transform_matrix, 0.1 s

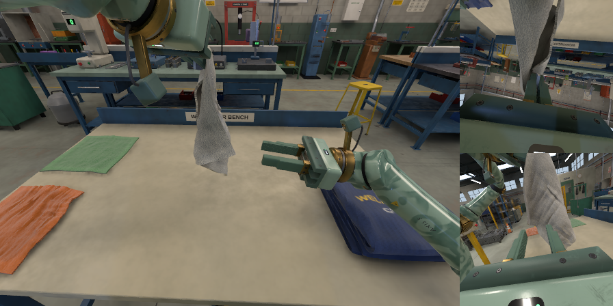R 500 -77 1071, 12 99 12, 99 -12 0, 39. L 551 51 1231, 82 -28 -50, 34 94 2, 3. Base. Head 0 36. Camera 198 0 1287, 81 0 -58, 0 -100 0
right matrix: -0.016 0.993 0.118 0.500 -0.120 -0.119 0.986 -0.077 0.993 0.002 0.121 1.071; gripper: 0.039
left matrix: -0.462 0.339 0.819 0.551 0.188 0.940 -0.283 0.051 -0.867 0.023 -0.498 1.231; gripper: 0.003
base: 0.000 0.000 0.000
head: -0.001 0.621

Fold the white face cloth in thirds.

right matrix: -0.018 0.993 0.117 0.500 -0.119 -0.119 0.986 -0.077 0.993 0.004 0.120 1.071
left matrix: -0.462 0.337 0.820 0.551 0.187 0.941 -0.281 0.051 -0.867 0.023 -0.498 1.232; gripper: 0.001
